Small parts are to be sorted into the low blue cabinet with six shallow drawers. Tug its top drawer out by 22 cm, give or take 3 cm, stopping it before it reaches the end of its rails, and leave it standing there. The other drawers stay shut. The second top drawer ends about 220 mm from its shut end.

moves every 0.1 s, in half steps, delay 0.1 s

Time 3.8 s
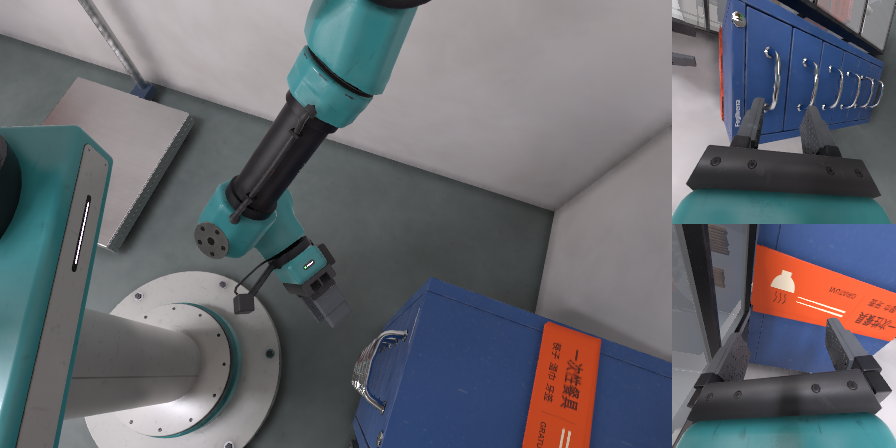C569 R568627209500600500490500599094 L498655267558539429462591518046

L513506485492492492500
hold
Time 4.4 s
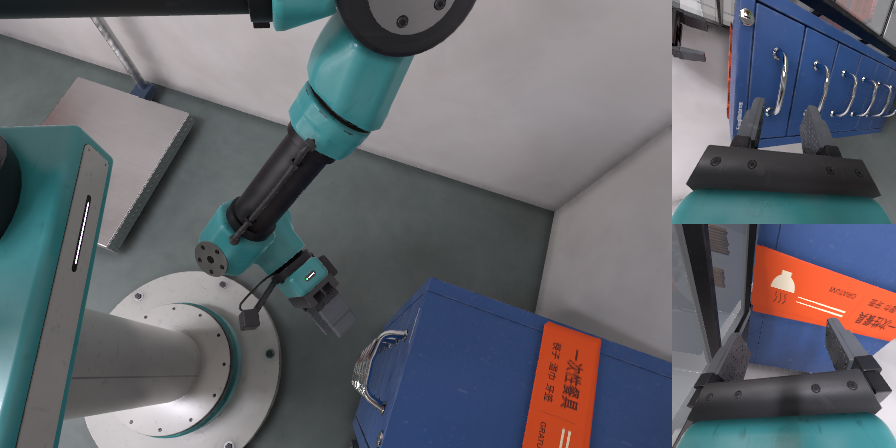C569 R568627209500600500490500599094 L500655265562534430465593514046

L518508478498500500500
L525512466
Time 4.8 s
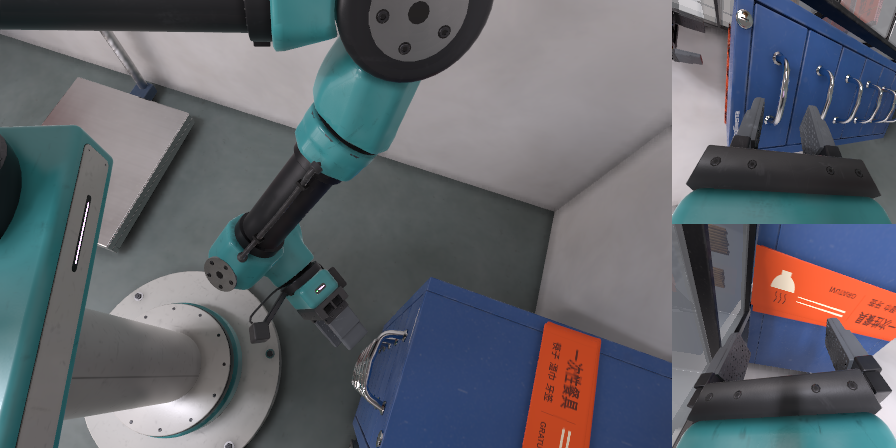C569 R568627209500600500490500599094 L505658259562534429465593513046

L532518460
L528514467
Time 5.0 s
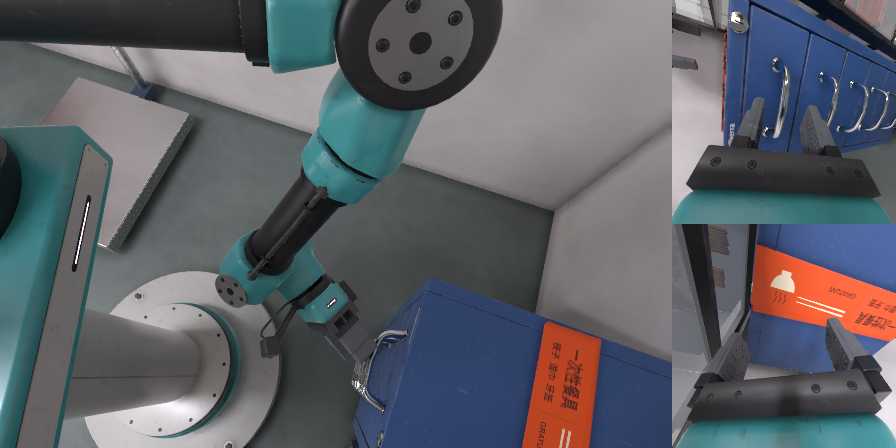C569 R568627209500600500490500599094 L509660253561534429465593513046

L521512475
L514508481
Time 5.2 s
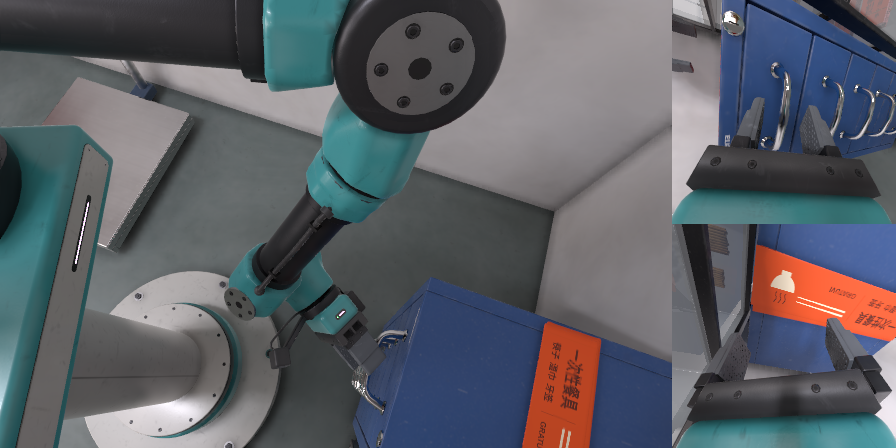C569 R568627209500600500490500599094 L511662251561534429465593514046

L512506487
L507504492
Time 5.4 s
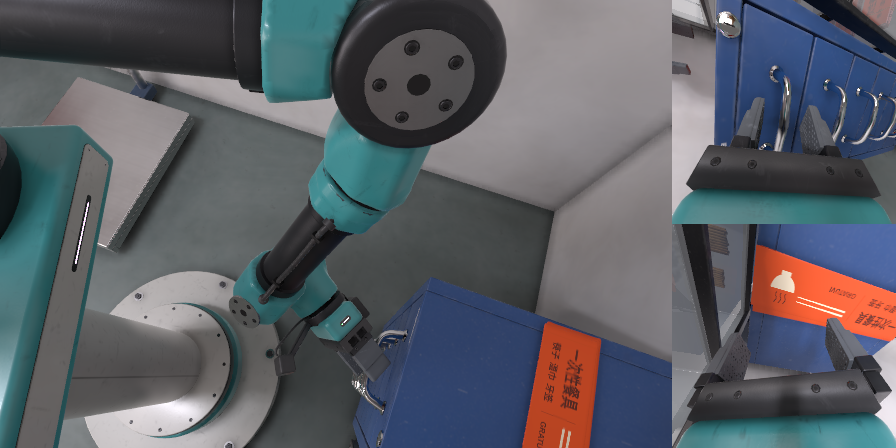C569 R568627209500600500490500599094 L512662250561534429465593514046

hold
hold
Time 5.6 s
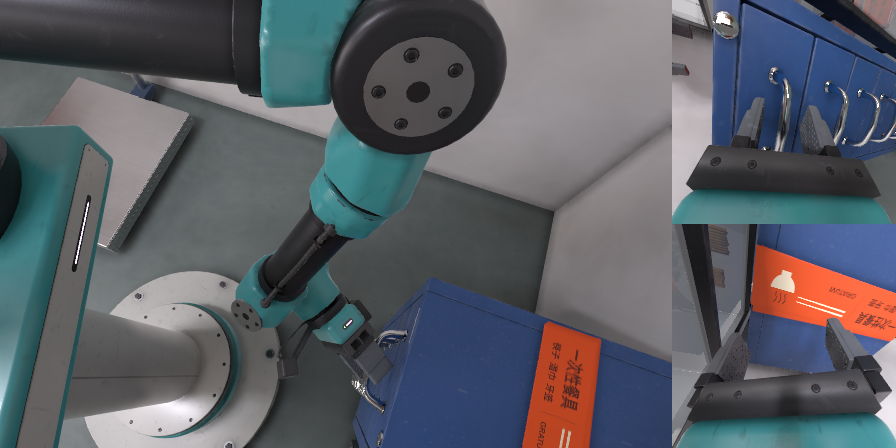C569 R568627209500600500490500599094 L513662249561534429465593514046

L500498502500500498460
L502498500500500498460
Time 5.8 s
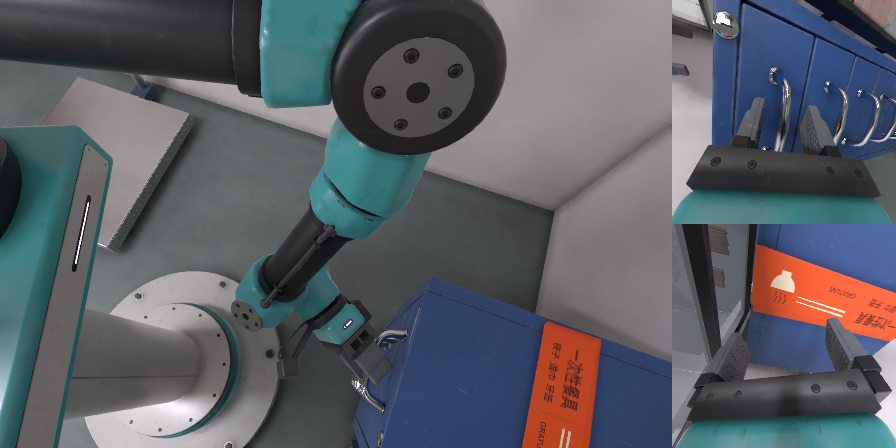C569 R568627209500600500490500599094 L513662250562533429465593513040

L502500500500500500460
hold
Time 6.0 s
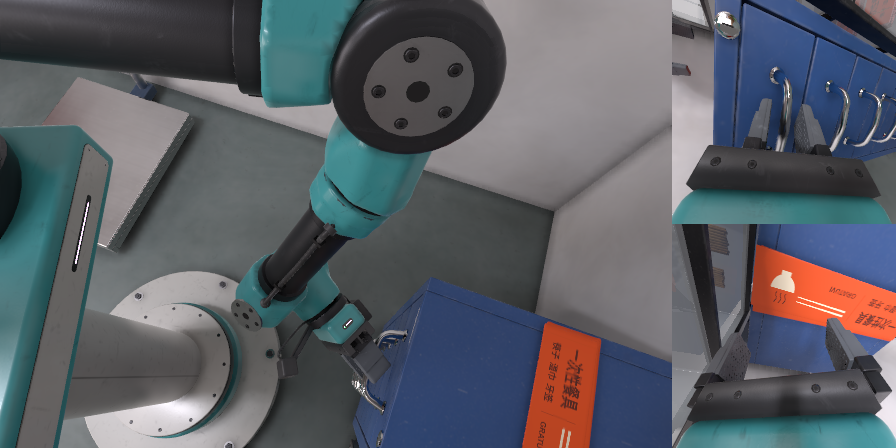C569 R568627209500600500490500599094 L513662249562533429465593513022

hold
hold
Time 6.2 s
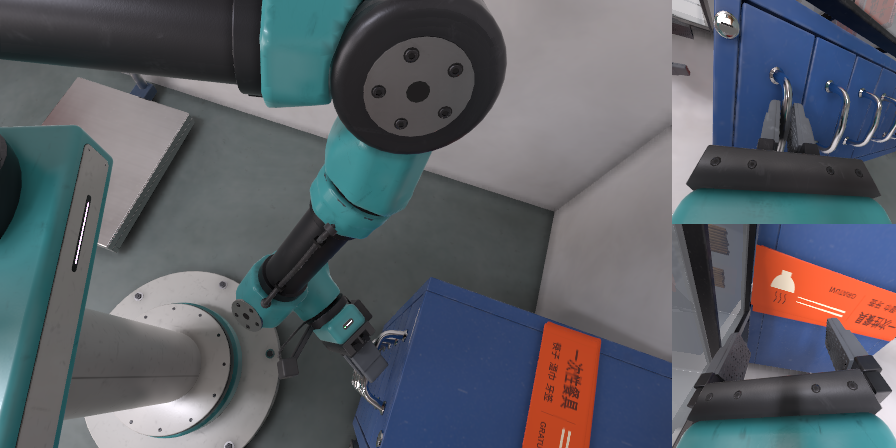C569 R568627209500600500490500599094 L513662249562533429465593513012

hold
hold
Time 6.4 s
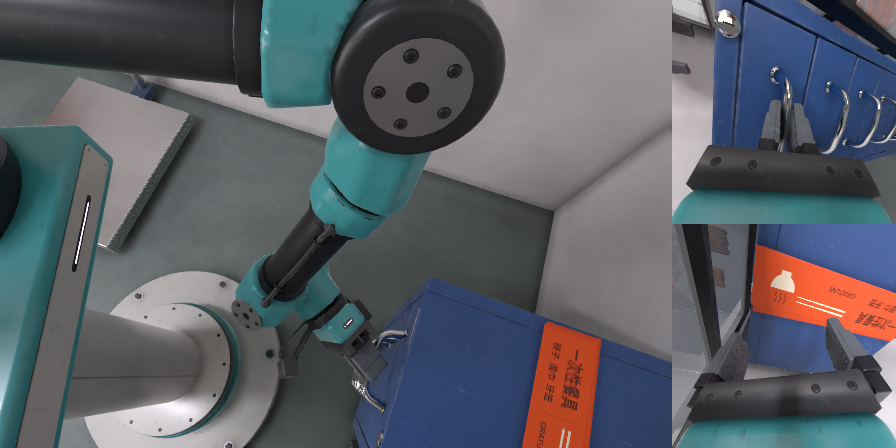C569 R568627209500600500490500599094 L513662249562532429465593512012

L491500504
L481500508
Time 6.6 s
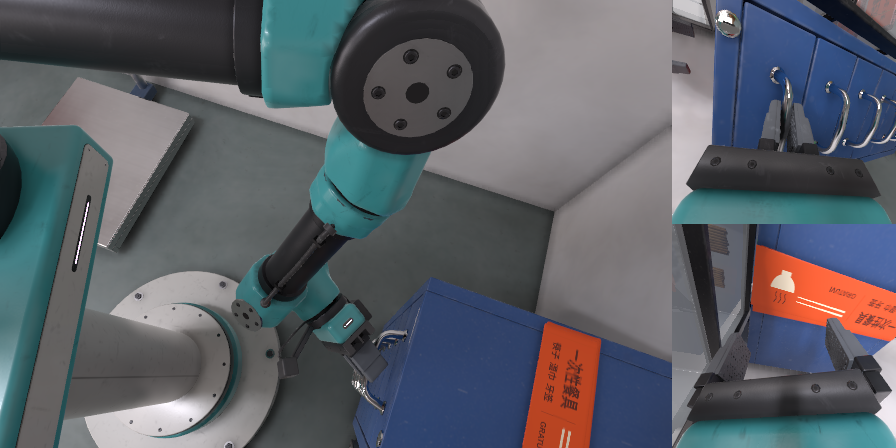C569 R568627209500600500490500599094 L512662250562532429465593512012

L464500514
L445500520
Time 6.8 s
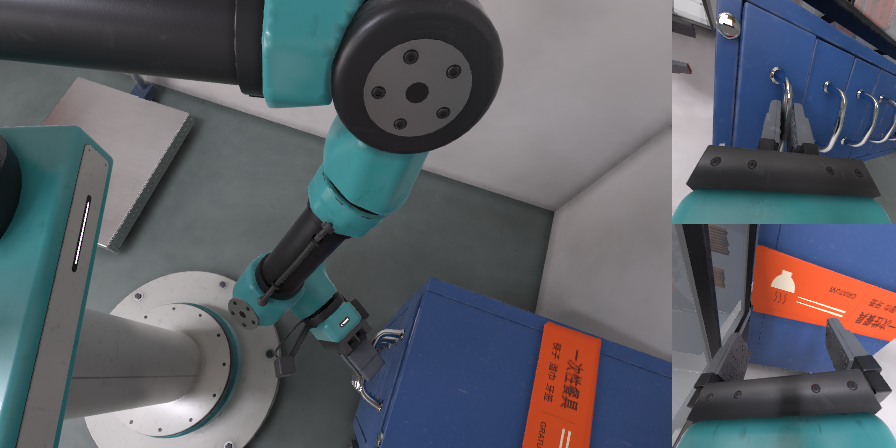C569 R568627209500600500490500600094 L510662251562532429465593512012

L430500528
L423500531
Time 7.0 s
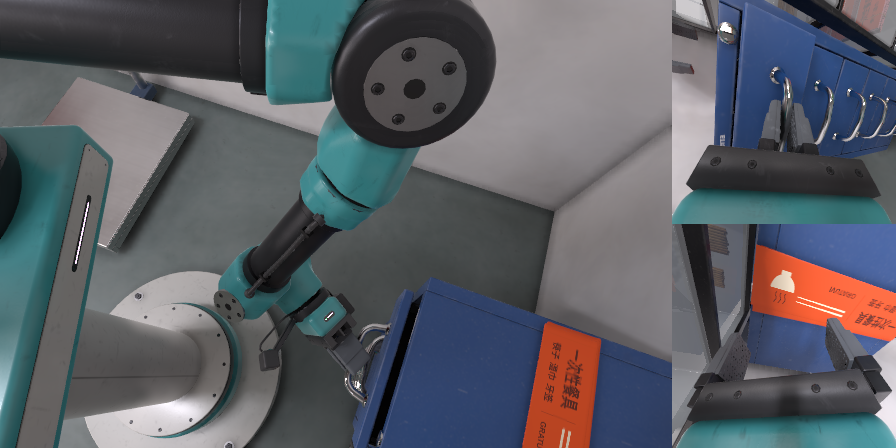C569 R568627209500600500490500599094 L500662254562532429466593512012

L417500535
L412500536
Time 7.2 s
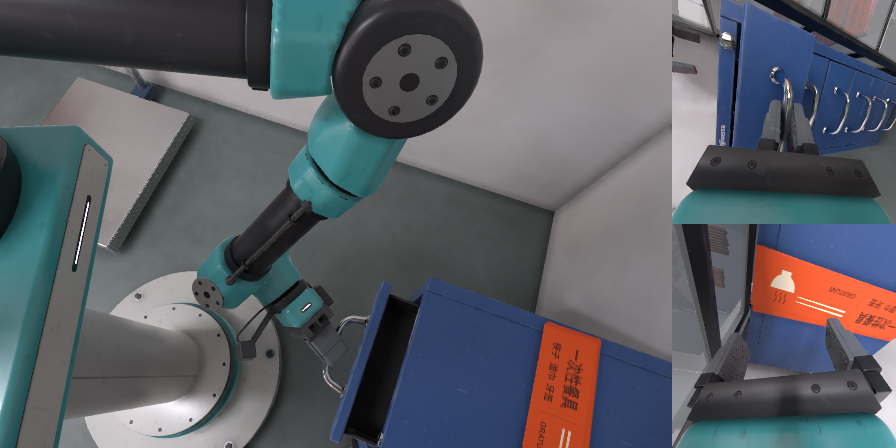C569 R568627209500600500490500599094 L493662257562532428466593512012

L410500538
L408500539
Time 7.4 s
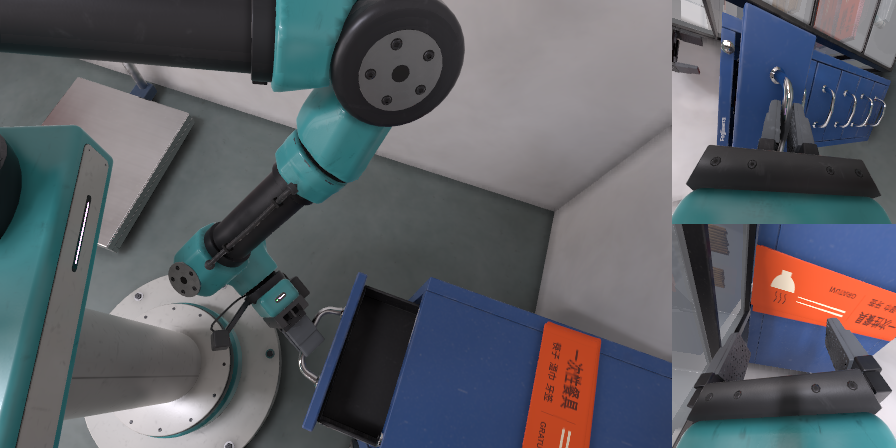C569 R568627209500600500490500599094 L484662261562532428465593512012

L416500537
L421500534
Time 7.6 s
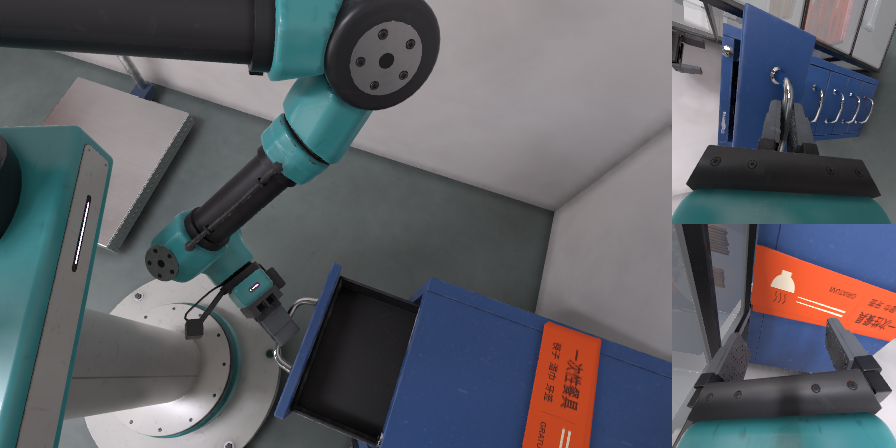C569 R568627209500600500490500599094 L474662264562532428466593512012

L435500529
L448500524
